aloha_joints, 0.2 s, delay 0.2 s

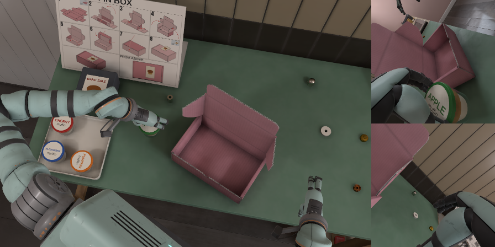R joints 48 86 -64 135 29 -53 95, 449 -244 216, 33 8 -94, 91 24 34, 81, tips 13 -11 103, 18 90 104, 3 89 105. L joints 26 77 -37 127 -125 53 150, 394 242 158, 18 10 -98, -44 90 1, 65, tips 13 0 105, 18 -77 106, 3 -78 106. Torso joints 298. Base. Camera 69 -109 1347, 30 21 -93, 57 -82 0
[0.459, 1.349, -0.651, 2.211, -2.177, 0.930, 2.624, 0.80, 0.013, 0.000, 0.105, 0.018, -0.077, 0.106, 0.003, -0.078, 0.106, 0.838, 1.506, -1.110, 2.352, 0.511, -0.927, 1.658, 1.00, 0.013, -0.011, 0.103, 0.018, 0.090, 0.104, 0.003, 0.089, 0.105, 0.298, 0.000, 0.000, 0.000]

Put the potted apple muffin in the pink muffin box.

[0.696, 1.071, -0.806, 2.162, -2.390, 1.132, 2.691, 0.62, 0.013, -0.009, 0.105, 0.018, -0.073, 0.106, 0.003, -0.075, 0.105, 0.840, 1.513, -1.107, 2.358, 0.515, -0.927, 1.659, 1.00, 0.013, -0.011, 0.102, 0.018, 0.090, 0.104, 0.003, 0.090, 0.105, 0.297, 0.000, 0.000, 0.000]
